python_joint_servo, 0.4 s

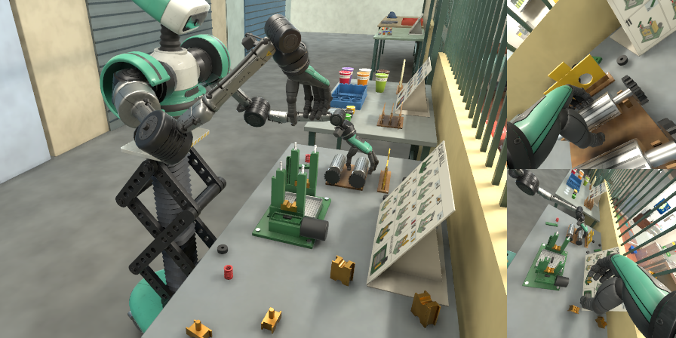R joints 77 43 -33 83 94 -104 -32, 505 -224 420, -1 0 -100, 34 94 0, 42, tips 15 18 124, 21 75 125, 4 76 126, -12 76 121, -28 78 109. L joints 32 27 -13 72 28 -60 3, 613 331 43, 0 -1 -100, -100 0 0, 64, tips 15 -7 124, 21 -86 125, 4 -87 125, -12 -87 122, -28 -89 109. Torso joints 316. Base. Camera 708 -1060 706, -32 84 -44, 93 36 -1
right.servo_j([1.350, 0.755, -0.571, 1.457, 1.638, -1.807, -0.559])
right.gripper.move(0.042)
right.move_thumb(0.015, 0.018, 0.124)
right.move_index(0.021, 0.075, 0.125)
right.move_middle(0.004, 0.076, 0.126)
right.move_ring(-0.012, 0.076, 0.121)
right.move_little(-0.028, 0.078, 0.109)
left.servo_j([0.561, 0.471, -0.219, 1.261, 0.492, -1.051, 0.058])
left.gripper.move(0.064)
left.move_thumb(0.015, -0.007, 0.124)
left.move_index(0.021, -0.086, 0.125)
left.move_middle(0.004, -0.087, 0.125)
left.move_ring(-0.012, -0.087, 0.122)
left.move_little(-0.028, -0.089, 0.109)
torso.move(0.316)
base.move(0.000, 0.000, 0.000)

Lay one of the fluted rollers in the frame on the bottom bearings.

right.move_index(0.021, 0.076, 0.125)
right.move_little(-0.027, 0.078, 0.109)
left.servo_j([0.561, 0.471, -0.219, 1.263, 0.492, -1.052, 0.059])
left.gripper.move(0.041)
left.move_thumb(0.015, -0.021, 0.124)
left.move_index(0.021, -0.073, 0.125)
left.move_middle(0.004, -0.074, 0.125)
left.move_ring(-0.012, -0.075, 0.122)
left.move_little(-0.028, -0.078, 0.109)
